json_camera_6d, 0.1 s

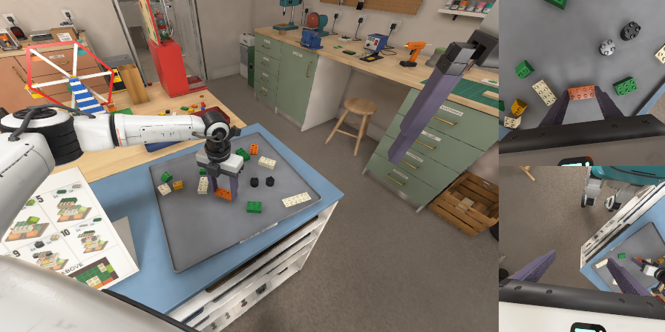R 269 -3 257, 0 71 71, -94 -24 24, 128. L -84 87 665, 0 71 71, 92 28 -28, 63. Base. Head 20 45. Camera 1368, 0 -71 -71
{"right": {"position": [0.269, -0.003, 0.257], "rotation": [-0.341, 0.665, -0.664, -0.940, -0.241, 0.241], "gripper": 0.128}, "left": {"position": [-0.084, 0.087, 0.665], "rotation": [0.392, -0.652, 0.649, 0.920, 0.278, -0.277], "gripper": 0.063}, "base": [0.000, 0.000, 0.000], "head": [0.348, 0.787]}

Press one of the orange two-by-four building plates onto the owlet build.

{"right": {"position": [0.268, -0.003, 0.257], "rotation": [-0.341, 0.666, -0.664, -0.940, -0.241, 0.241], "gripper": 0.128}, "left": {"position": [-0.110, 0.067, 0.646], "rotation": [0.417, -0.645, 0.640, 0.909, 0.295, -0.295], "gripper": 0.053}, "base": [0.000, 0.000, 0.000], "head": [0.345, 0.786]}
